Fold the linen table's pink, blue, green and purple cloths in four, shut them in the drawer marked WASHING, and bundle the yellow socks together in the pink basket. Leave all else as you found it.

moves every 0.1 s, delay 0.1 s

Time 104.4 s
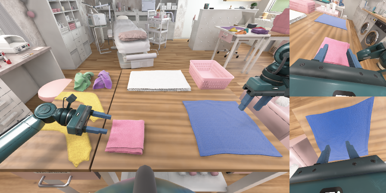C539 R601580331500600500400500500050e631524261 L464594322593537501501500400060e381579253 E500540

L500496500500500504500
hold
hold
hold
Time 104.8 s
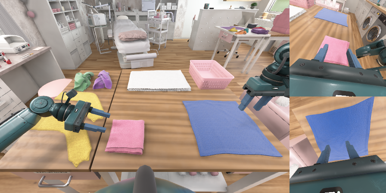C539 R601580331500600500400500500050e631524261 L464592321591542501501500400060e380578254 E500540

B500499500
B500497500
B500494500
B500490500
B500486500
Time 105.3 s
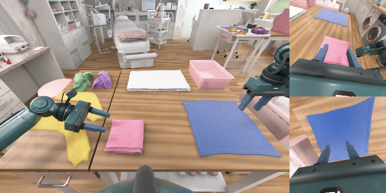C539 R601580331500600500400500500050e631524261 L464592321591542501501500400060e381578254 E500540

B500482500
B500479500
B500477500
B500475500
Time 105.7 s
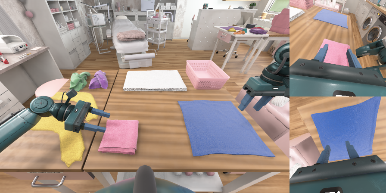C539 R601580331500600500400500500050e632524261 L464592321591542501501500400060e382578254 E500540

B500472500
B500469500
B500467499
B501465499
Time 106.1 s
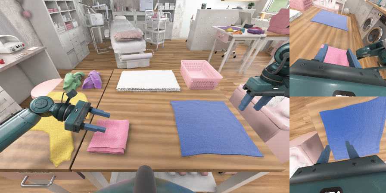C539 R601580331500600500400500500050e632524261 L464592321591542501501500400060e382578254 E500540

B501463500
B500462500
B500461500
B500461500
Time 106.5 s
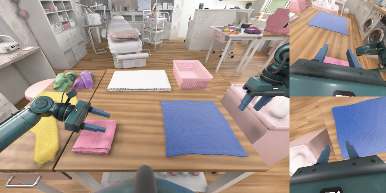C539 R601580331500600500400500500050e633524261 L464592321591542501501500400060e382578254 E500540

B500461500
B500461500
B500461500
B500461500
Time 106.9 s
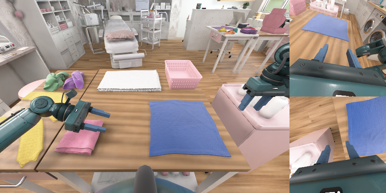C539 R601580331500600500400500500050e633524262 L464592321591542501501500400060e383578254 E500540

B500462499
B501464499
B501465500
B500467500
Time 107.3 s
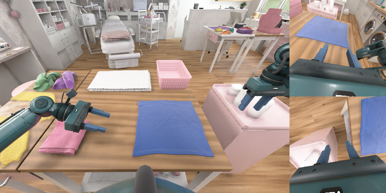C539 R601580331500600500400500500050e632524262 L464592321591542501501500400060e382578254 E500540

B500469500
B500471500
B500474500
B500477500
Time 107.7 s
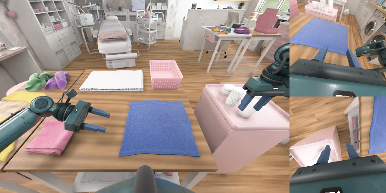C539 R601580331500600500400500500050e632524261 L464592321591542501501500400060e382578254 E500540

B500480500
B500483500
B500486500
B500490500
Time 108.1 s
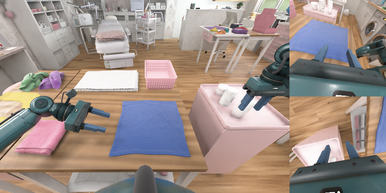C539 R601580331500600500400500500050e631524261 L464592321591542501501500400060e381578254 E500540

B500493500
hold
hold
hold
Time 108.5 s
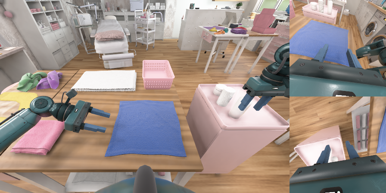C539 R601580331500600500400500500050e630524261 L464592321591542501501500400060e380578254 E500540

hold
hold
R495500500 L500500502502502502491
R489500500 L501500505505505505500
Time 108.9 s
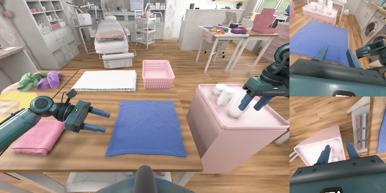C539 R601580331500600500400500500050e631524262 L464592321591542501500500400059e381578255 E500540

R483500502 L501500508507507508500
R479500503 L501501510509509509500
R477500503 L501501512510509510500
R478500504 L502501512510509510500
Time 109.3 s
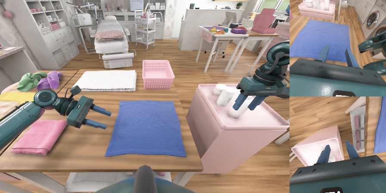C539 R594580332500600500400500500050e629522266 L464593325585553496488511401051e384577263 E500540

R478501505 L502501512509509510500
R478501506 L502501513510510510500
R478501506 L502501513510510510500
R478501507e490491514 L502501513510509510500
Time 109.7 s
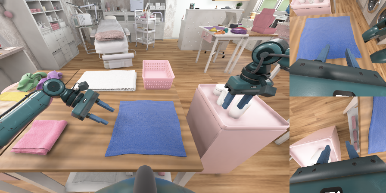C539 R584580334500600500400500500050e625520272 L465593331575566493472522407051e388576272 E500540

R478502507 L502501514510509510500
R479501508 L502502514510509510500
R479502509 L502502514509509510500
R479502509 L502502515510510510500
